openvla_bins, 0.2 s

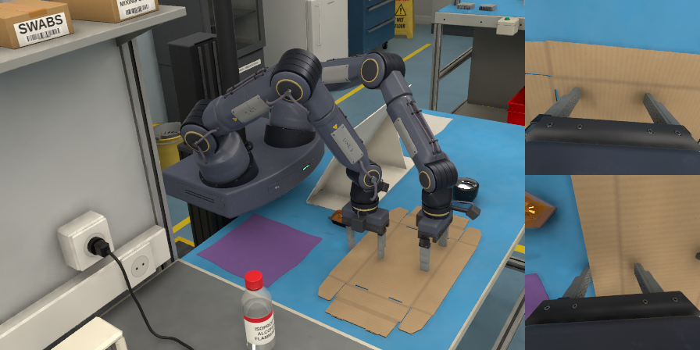R 270 192 1434, 11 89 44, 80 19 -58, 73. L 435 199 1397, 10 88 46, -60 42 -68, 109. Base. Camera 880, -8 -88 -47

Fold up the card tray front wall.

128 127 127 128 128 128 162 128 128 128 128 128 128 255 128 128 128
